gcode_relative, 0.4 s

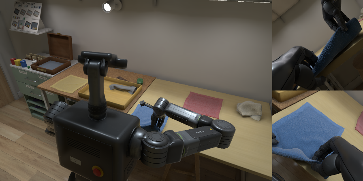R 426 -83 806, -23 14 -96, 96 17 -20, 4, tips 15 34 125, 21 53 125, 4 52 126, -13 47 122, -27 49 110. L 386 56 758, 68 -14 -72, -70 17 -70, 27, tips 15 -25 124, 21 -68 125, 4 -66 125, -12 -64 122, -28 -67 109. Base. Camera -379 -359 1602, 76 36 -54, 43 -90 -1

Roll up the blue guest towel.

T1 G91 G1 X0.0 Y0.0 Z0.0 A0.0 B0.0 C0.0 S0.0
T2 G91 G1 X0.8 Y-0.3 Z5.1 A0.0 B0.0 C0.0 S13.8
T2 M100 (thumb) -0.9 -5.6 0.1
T2 M100 (index) 0.0 5.7 0.0
T2 M100 (middle) 0.0 5.4 0.3
T2 M100 (ring) 0.0 3.6 0.0
T2 M100 (little) 0.3 6.7 0.0
